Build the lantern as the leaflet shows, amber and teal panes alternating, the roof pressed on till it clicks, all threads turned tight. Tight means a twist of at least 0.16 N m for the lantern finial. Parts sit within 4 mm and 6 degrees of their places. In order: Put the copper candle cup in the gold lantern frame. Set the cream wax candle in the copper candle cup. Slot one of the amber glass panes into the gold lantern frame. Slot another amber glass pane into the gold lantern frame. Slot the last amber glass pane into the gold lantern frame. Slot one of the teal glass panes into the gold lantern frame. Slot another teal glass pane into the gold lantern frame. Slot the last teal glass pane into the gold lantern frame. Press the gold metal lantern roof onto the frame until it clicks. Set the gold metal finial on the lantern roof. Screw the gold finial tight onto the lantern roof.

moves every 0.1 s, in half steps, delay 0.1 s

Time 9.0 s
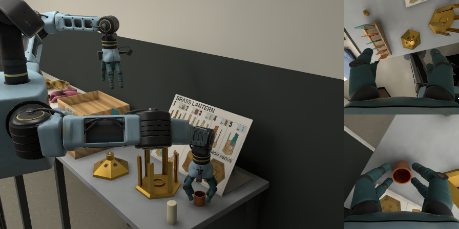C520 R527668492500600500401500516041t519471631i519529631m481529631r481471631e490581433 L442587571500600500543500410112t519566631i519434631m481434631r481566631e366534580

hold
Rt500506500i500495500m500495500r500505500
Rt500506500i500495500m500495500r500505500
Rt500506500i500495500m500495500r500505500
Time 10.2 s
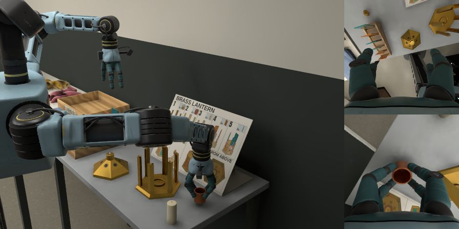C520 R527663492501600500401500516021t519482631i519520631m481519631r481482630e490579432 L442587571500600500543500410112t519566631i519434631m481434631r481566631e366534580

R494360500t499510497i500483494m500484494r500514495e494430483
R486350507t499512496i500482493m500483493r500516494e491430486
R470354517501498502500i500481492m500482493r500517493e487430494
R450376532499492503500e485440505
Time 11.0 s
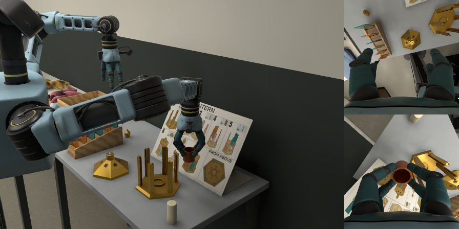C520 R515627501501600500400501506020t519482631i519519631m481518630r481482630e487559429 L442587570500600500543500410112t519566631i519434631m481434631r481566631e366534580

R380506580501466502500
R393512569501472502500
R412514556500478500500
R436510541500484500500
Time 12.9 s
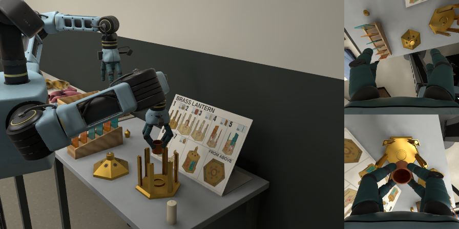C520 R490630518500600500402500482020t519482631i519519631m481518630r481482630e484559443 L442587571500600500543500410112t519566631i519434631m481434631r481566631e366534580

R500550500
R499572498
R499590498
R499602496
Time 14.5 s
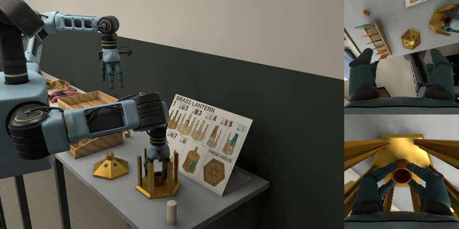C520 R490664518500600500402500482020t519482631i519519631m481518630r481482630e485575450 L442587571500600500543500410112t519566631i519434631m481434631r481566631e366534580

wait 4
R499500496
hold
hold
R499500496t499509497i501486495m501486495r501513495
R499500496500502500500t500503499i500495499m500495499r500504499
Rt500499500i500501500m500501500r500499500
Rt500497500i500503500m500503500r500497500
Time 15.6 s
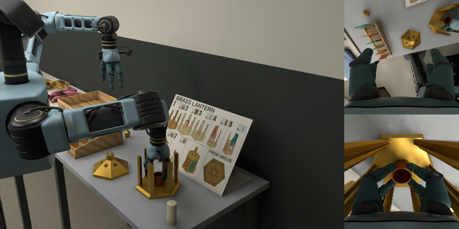C520 R490664518501600500402500482021t519482631i519519631m481519631r481482630e485575450 L442587571500600500543500410112t519566631i519434631m481434631r481566631e366534580

R499488496500500500500t500495500i500505500m500505500r500496500
R499472498t500493500i500506500m500507500r500494500
R499438498i500505500r500494500
R499408498t499497500i500502500m500503500r500496500
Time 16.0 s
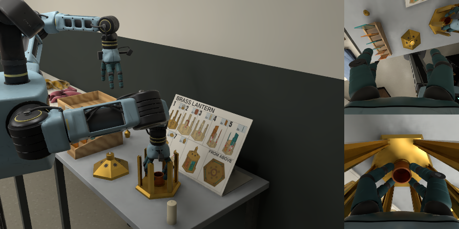C520 R490663518500600500402500482031t519476631i519524631m481524631r481477631e485574449 L442587571500600500543500410112t519566631i519434631m481434631r481566631e366534580

R497384499r500499500
R499370496
R499366492
R501372485
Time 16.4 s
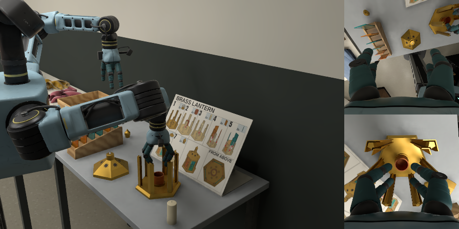C520 R490647518501600500402501482036t518474631i519526631m481527631r481474631e485566446 L442587571500600500543500410112t519566631i519434631m481434631r481566631e366534580

R505396465
R511428441
R519470409
R526508381
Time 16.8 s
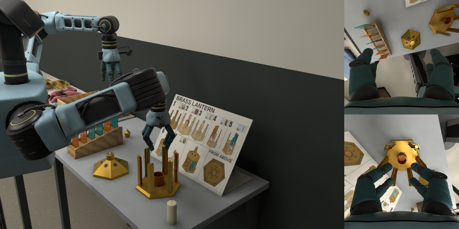C520 R491629514501600500402501483036t518473631i519526631m481527631r481474631e484557439 L442587571500600500543500410112t519566631i519434631m481434631r481566631e366534580

R530542360498498501500
R532564349e506520373
R530574348e499526375
R527576353501498502500e491534378
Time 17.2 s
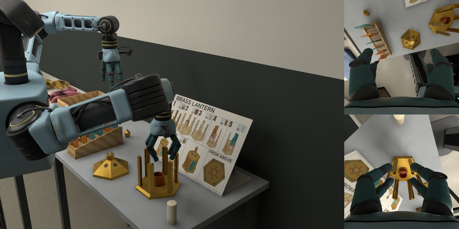C520 R496633495501600500402501482036t518473631i519526631m481527631r481474631e487558421 L442587571500600500543500410112t519566631i519434631m481434631r481566631e366534580

R523568371e487534396
R518558394
R514542423
R509528448e491522463
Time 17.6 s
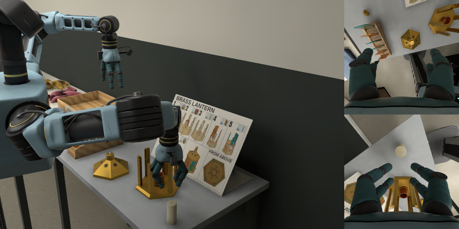C520 R501644474500600501402500481036t518473631i519526631m481527631r481474631e485563403 L442587570500600500543500410112t519566631i519434631m481434631r481566631e366534580

R505516471e497522478 L498500501
R501512485e500522489
Re501514497
R499504498
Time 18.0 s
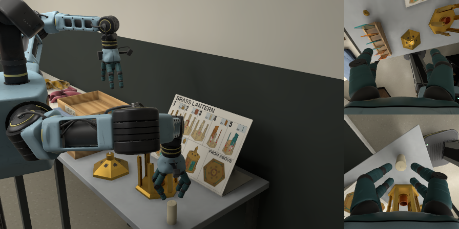C520 R502648467500600501402500481036t518473631i519526631m481527631r481474631e484566397 L442587570500600500543500410112t519566631i519434631m481434631r481566631e366534580

hold
hold
R497500499
hold
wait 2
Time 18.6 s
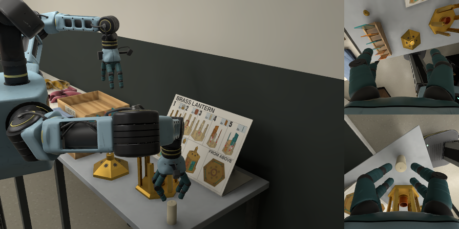C520 R502649467500600500402500481036t518473631i519526631m481527631r481474631e484567397 L442587570500600500543500410112t519566631i519434631m481434631r481566631e366534580

hold
R498500501
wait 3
R499504498t500505500i500495500m500495500r500504500
R499514498
R502530499r500504500
R502544499t500503499i500495499m500495499r500505499
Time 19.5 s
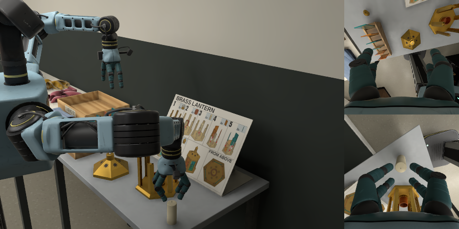C520 R502650467500600500402500481030t518477631i519523631m481523631r481476631e484567397 L442587570500600500543500410112t519566631i519434631m481434631r481566631e366534580

R502550499t500501500i500499500m500499500r500501500
R500548500t500504499i500493498m500494498r500506498
R497538499t500499501i500501501m500501501r500499501
R497526499t500499501i500502501m500501501r500499501
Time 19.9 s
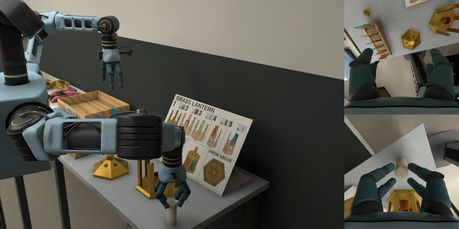C520 R503657467500600500402500481023t518480630i519519630m481520630r481480630e485570399 L442587570500600500543500410112t519566631i519434631m481434631r481566631e366534580

hold
R497506499
hold
hold
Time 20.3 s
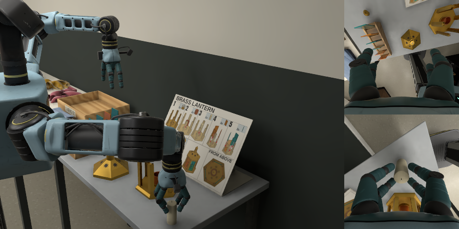C520 R503660467500600500402500481026t518479631i519521631m481521631r481479631e486572400 L442587570500600500543500410112t519566631i519434631m481434631r481566631e366534580

hold
Rt500506500i500494500m500495500r500505500 Lt500494500i500506500m500506500r500494500
R499500498498502501500 Lt500488500i500512500m500512500r500488500
Rt500506500i500494500m500495500r500505500 Lt500488500i500512500m500512500r500488500
R499500498500500500500t500506500i500494500m500495500r500505500 Lt500489500i500511500m500511500r500489500
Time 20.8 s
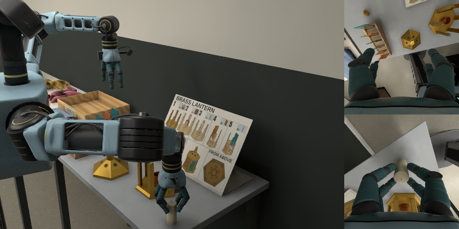C520 R503660467500600500402500481018t518483631i519517631m481518631r481482631e486572400 L442587570500600500543500410104t519560631i519439631m481439631r481561631e366534580

Rt500506500i500494500m500495500r500505500 Lt500489500i500511500m500511500r500489500
Rt500506500i500494500m500495500r500505500 Lt500489500i500511500m500511500r500489500
Rt500501500i500499500m500499500r500505500 Lt500489500i500511500m500511500r500489500
R498496501t500505498i500493497m500492497r500507498 Lt500489500i500511500m500511500r500489500
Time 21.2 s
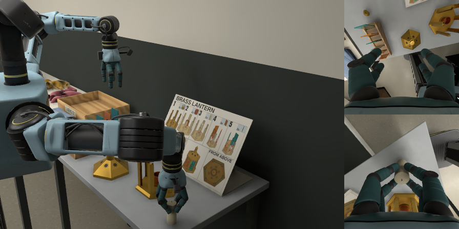C520 R503661467500600500402500481007t518489632i519512632m481514632r481487631e486572400 L442587570500600500543500410076t519545631i519453631m481453631r481547631e366534580

R498486501t500510495i500485493m500485493r500513494 Lt500489500i500511500m500511500r500489500
R498468501t500512494i500482491m500482491r500515492 Lt500489500i500511500m500511500r500489500
R498436501t500508496i500487494m500487494r500512494 Lt500495500i500510500m500510500r500490500
R496404506 Lt500496500i500505500m500505500r500495500
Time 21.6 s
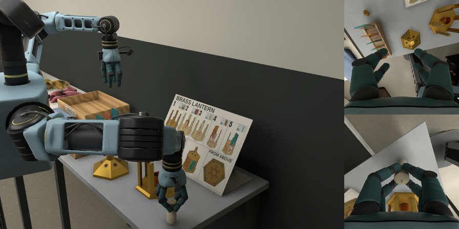C520 R503658467500600500402500481000t519493630i519508630m481511630r481489631e485570399 L442587571500600500543500410047t519530631i519467632m481467632r481533632e366534580

R493374523m500487494r500513494 Li500502499m500503499r500498499
R487358547t499507497i500487494m500485494r500515493e495442523 Lt500492498i500508498m500509498r500492498
R479360579498500501500t499508496i500485492m500483492r500517492 Lt500499500i500502500m500502500r500498500
R472374609t499509496i500484492 Lt500501500
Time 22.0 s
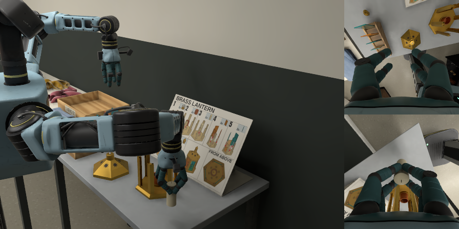C520 R502642470500600501402501481000t519493630i519508630m481511630r481489631e484565398 L442587570500600500543500410038t519526631i519472631m481473631r481528631e366534580

R465400637498502501500r500518491
R460424654
R458444659 Lm500499500
R459460656502502499500
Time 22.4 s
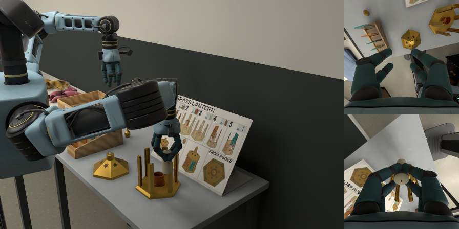C520 R498624489500600499402500482000t519494629i519507630m481511630r481489631e486557415 L442587571500600500543500410038t519527631i519473631m481473631r481527631e366534580

R463478638
R468496615
R478510577
R486520545
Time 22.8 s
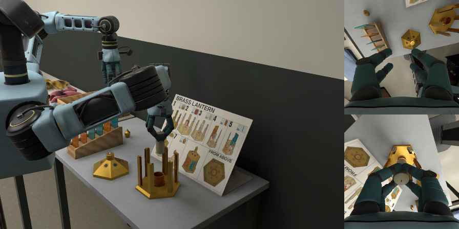C520 R492619512500600499401500483000t519494629i519507630m481511630r481489631e484555437 L442587571500600500543500410038t519527631i519473631m481473631r481527631e366534580

R494518519
R499514504t499507497i500488494m500486493r500515493e499502509
R500510500t499505498i500490496m500488495r500512495
R499506498
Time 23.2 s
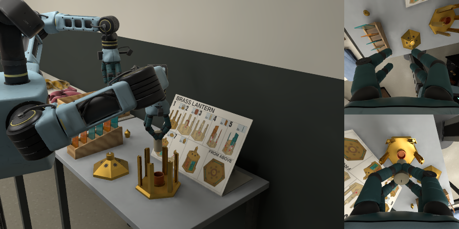C520 R490622518500600499401500483000t519494629i519507630m481511630r481489631e483557443 L442587571500600500543500410038t519527631i519473631m481473631r481527631e366534580

hold
Ri500490495
hold
hold
hold
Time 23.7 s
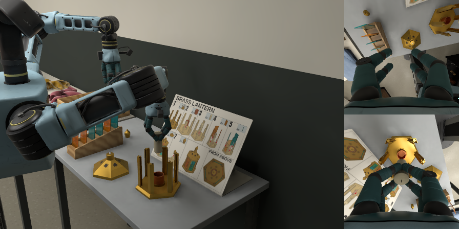C520 R490623519500600500401500483000t519493630i519507630m481511630r481489631e483557443 L442587571500600500543500410038t519527631i519473631m481473631r481527631e366534580

R499498496 L499498496
L498498494
hold
R501498496
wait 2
L499498496
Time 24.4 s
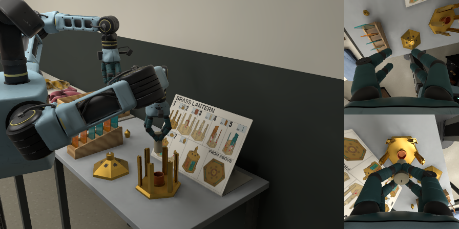C520 R490623518500600500401500483000t519493630i519507630m481511630r481489631e483557443 L442587570500600500543500410038t519527631i519473631m481473631r481527631e366534580

hold
R496502495502500499500
R495508493504498501500 L497498497
R497522492506498500500
R500540494
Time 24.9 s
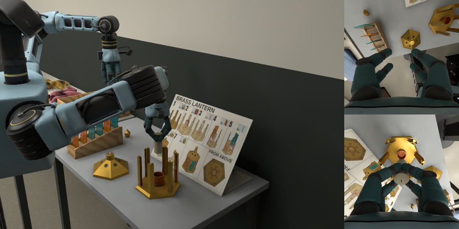C520 R490624518500600501402501483000t519493630i519507630m481511630r481489631e483557442 L442587570500600500543500410038t519527631i519473631m481473631r481527631e366534580

R501560496
R499576496
R499584496i500489495m500487494r500513494
R497582497t499507497i500487494m500485493r500515493
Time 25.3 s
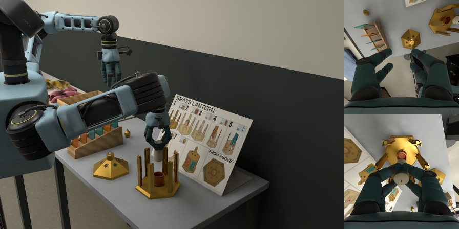C520 R490634518500600502402501482000t519493630i519507630m481511630r481489631e485560442 L442587570500600500543500410038t519527631i519473631m481473631r481527631e366534580

R499570496t499508496i500486492m500484492r500517492
R499554496t499509495i500485491m500483491r500518491 L499498496
R499538498i500485492
R499528496t499508496m500483492
